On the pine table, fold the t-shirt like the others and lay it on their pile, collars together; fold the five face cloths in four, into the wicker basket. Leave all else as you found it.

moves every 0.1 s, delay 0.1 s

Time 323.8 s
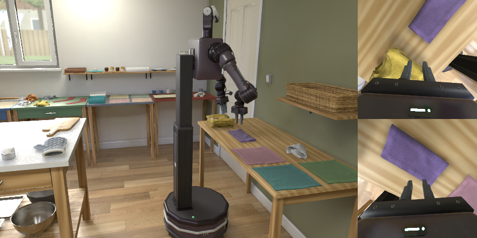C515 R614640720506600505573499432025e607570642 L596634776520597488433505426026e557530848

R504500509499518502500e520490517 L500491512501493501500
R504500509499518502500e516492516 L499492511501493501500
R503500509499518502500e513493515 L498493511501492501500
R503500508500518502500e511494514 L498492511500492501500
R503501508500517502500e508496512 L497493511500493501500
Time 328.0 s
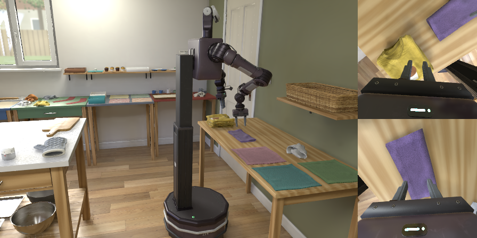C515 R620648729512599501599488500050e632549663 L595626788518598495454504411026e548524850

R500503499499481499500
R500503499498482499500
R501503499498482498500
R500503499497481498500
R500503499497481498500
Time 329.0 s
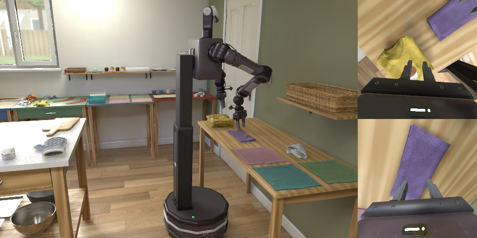C515 R621653730517598501573486567050e635544669 L595626788518598495454504411026e548524850

R501504499497482498500
R500504499497482498500
R500504499497481498500
R500504499496481498500
R500504499497482498500e499500504
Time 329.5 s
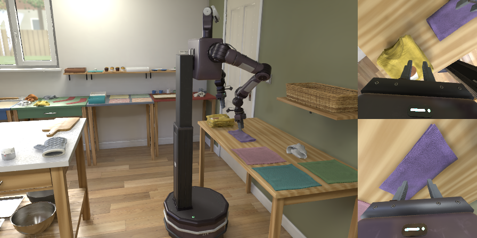C515 R622655730520598502544489589050e636541674 L595626788518598495454504411026e548524850

R500504500497482498500e498503501
R501505499497482498500e498503502
R500505499497482498500e498504500
R500505499497481498500e498505498
R500505500497481498500e498506496
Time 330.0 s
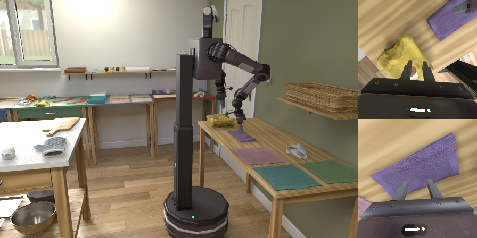C515 R623658730523597503510495599050e635542676 L595626788518598495454504411026e548524850

R501504499497483498500e498506496
R501504499497484498500e499503499
R500503500498488499500e499501501
R499502500499492499500
hold
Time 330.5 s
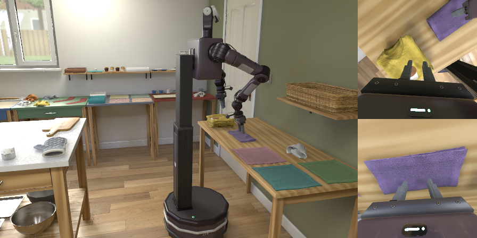C515 R623660730525597505482500598050e634544675 L595626788518598495454504411026e548524850

hold
R499499499500500500500
hold
R500500499e499503497
R500504499e498506496
R500509499e496508497
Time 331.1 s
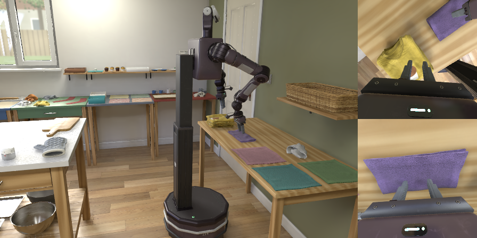C515 R623661730525597505479500598050e634545675 L595626788518598495454504411026e548524850

R501511500e495510497
R501511500e495509497
R501511499
R501509499
R500506499
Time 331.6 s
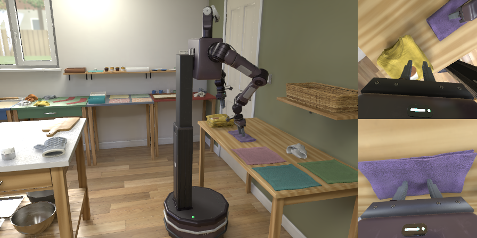C515 R624667731525597505479500598050e631549674 L595626788518598495454504411026e548523850

hold
hold
hold
R500502499500500500490
hold
hold
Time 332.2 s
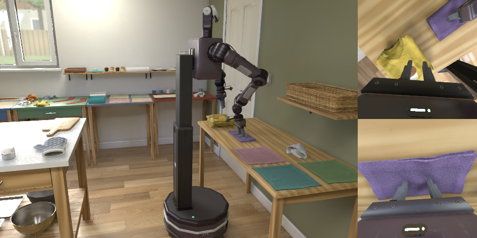C515 R624667731525597505479501598050e631550674 L595626788518598495454504411026e549524850

hold
R499502498500500500497
hold
hold
hold
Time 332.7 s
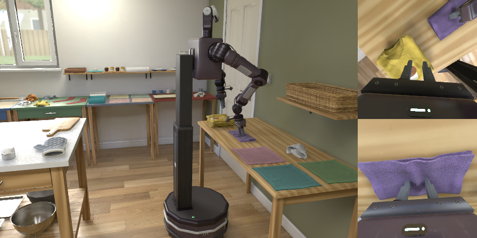C515 R624667731525597505479500598039e631550674 L595626788518598495454504411026e548524850

R499502498500500500490
hold
R499502498500500500497
hold
hold
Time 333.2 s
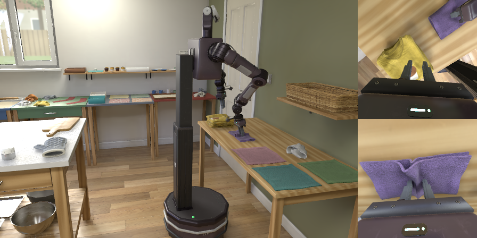C515 R624667731525597505479500598026e631550674 L595626788518598495454504411026e548524850

hold
R499502498500500500490
hold
R499502497500500500497
hold
hold
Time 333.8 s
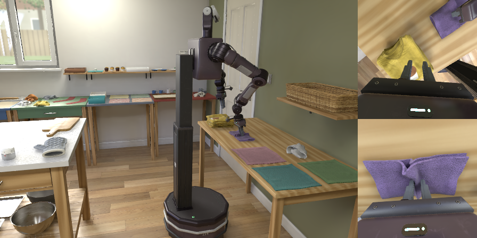C515 R624667731525597505479500598016e631550674 L595626788518598495454504411026e548524850

hold
R499503498500500500492
R499503498500500500492
R499502498500500500495
R499502498500500500495
hold
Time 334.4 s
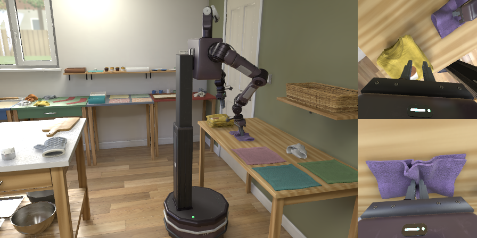C515 R624667731526597505479500598009e631550674 L595626788518598495454504411026e548524850

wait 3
R499498498
R499492498
R500484499
R500477499
R499472499
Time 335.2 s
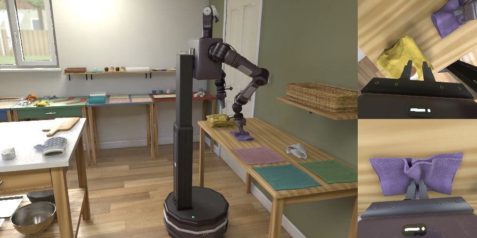C515 R624663730525597505479500598008e632548672 L595626788518598495454504411026e548524850

R498470499
R500470499
R500471499
R499471499
R498470499e506485499
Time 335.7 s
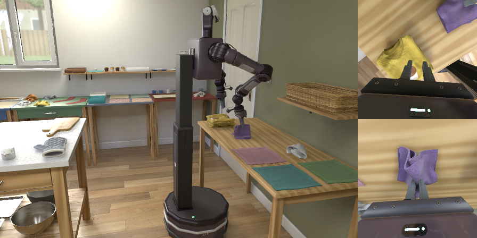C515 R624648730525597505479500598008e636541668 L595626788518598495454504411026e548523850

R498470499
R498471499
R497471498
R497471498
R497472498e506480504
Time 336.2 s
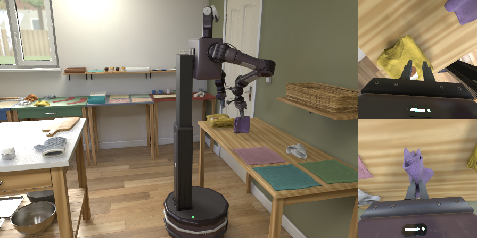C515 R623631730525597506479500598008e639534667 L595626788518598495454504411026e548523850

R497475498e506474509
R497480499e505476508
R498487499e503484504
R498494499e501494502
Re501497501
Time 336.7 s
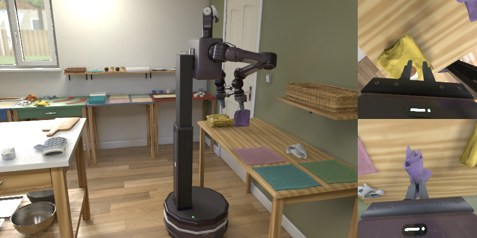C515 R622619730525597505479500598008e641523670 L595626788518598495454504411026e548524850

hold
hold
hold
hold
hold
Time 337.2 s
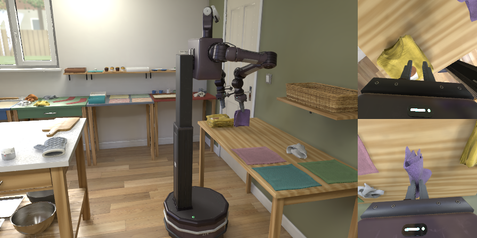C515 R622619730525597505479500598008e641522670 L595626788518598495454504411026e548524850

hold
hold
R499499499
hold
hold
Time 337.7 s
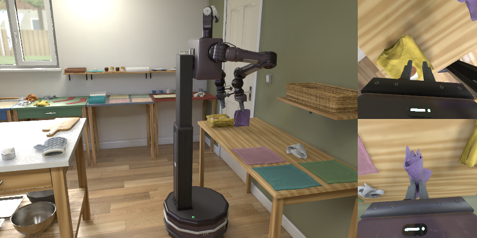C515 R622619730525597505479500598008e641522670 L595626788518598495454504411026e548524850

hold
R500498500
R502493502501500500500e502489501
R505485504503500500500e501478501
R509474508505500499500
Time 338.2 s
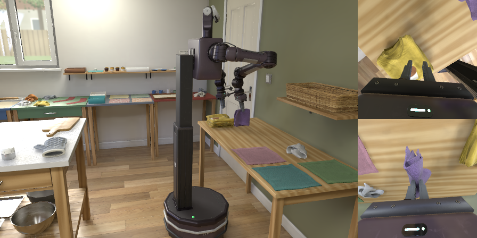C515 R623618731525597506479500598008e642520671 L595626788518598495454504411026e548524850

R512465512506501498500
R514459514507501498500
R516457515507500498500
R517456515507500498500e498470488
R516456515508500498500e495463492
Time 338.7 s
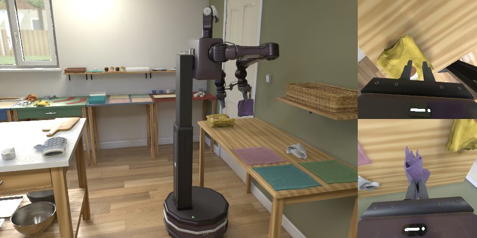C515 R630599738528595516479490597008e642508666 L595626788518598495454504411026e548524850

R515455516508500498500e495470488
R515455515508501498500e495479487
R516455514507501498500
R516456514506501499500
R516456514505500499500
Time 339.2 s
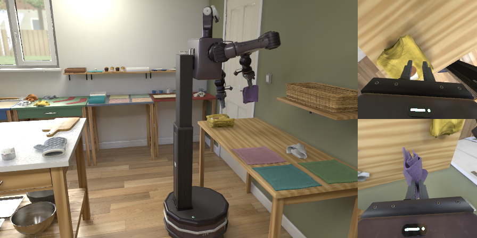C515 R639575747532590528480477595008e639492660 L595626788518598495454504411026e548524850

R516455514505500499500
R515455514505501499500
R514456514505501499500e494484499
R514456514506501499500e493483500
R515455514506501499500e491480500
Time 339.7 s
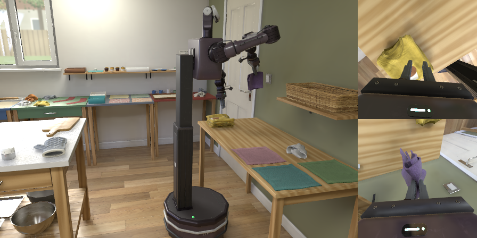C515 R648550755534587536480469593008e636483658 L595626788518598495454504411026e548524850

R515455513505500499500e489477502
R514455513505500499500e490481503
R514457513505500499500e493486505
R512461511505501499500
R510470508504501499500
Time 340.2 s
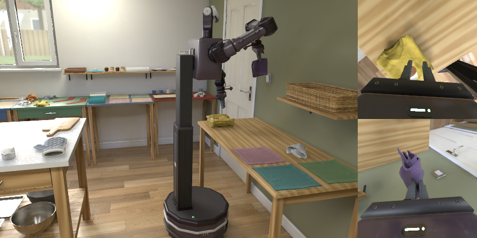C515 R657526763535583543481461590008e631473660 L595626788518598495454504411026e548524850

R506480504503500500500
R502489501
hold
hold
hold
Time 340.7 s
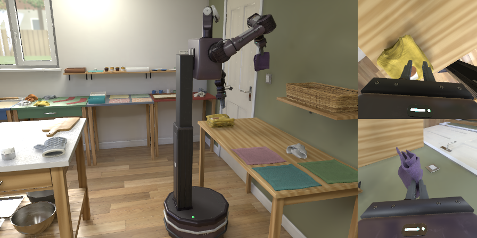C515 R660517766536581546481458589008e630470661 L595626788518598495454504411026e548524850

hold
hold
hold
hold
B500498500
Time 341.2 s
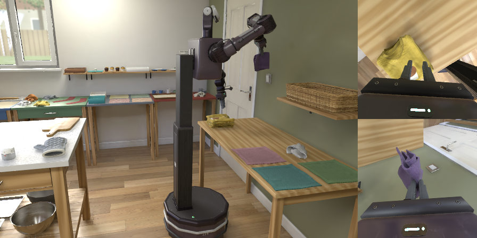C515 R660517766536581546481458589008e630470661 L595626788518598495454504411026e548524850

B501492500
R499499497 B502483500
B502474500
B503466500
B504459499
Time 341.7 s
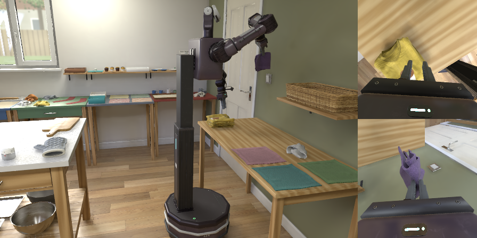C515 R662517761536581546481458589008e632470654 L597627782518598494454503411026e551524844

B505452499
B505447500
B505442500
B505439500
B506436499
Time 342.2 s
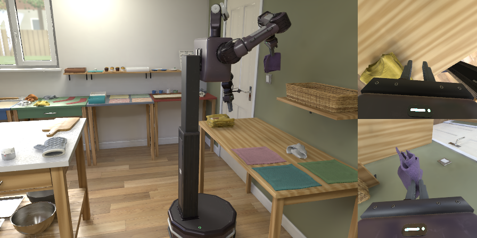C515 R671517734536581546481458589008e640470628 L606626756518598495454504411026e560524818

B506435499
B506434499
B506436500
B506438500
B506441500
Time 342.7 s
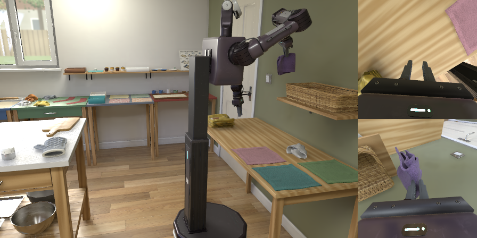C515 R682517699536581546481458589008e652470594 L618626721518598495454504412026e571524784

B505445500
B505451500
B504457499
B503464499
B503472500
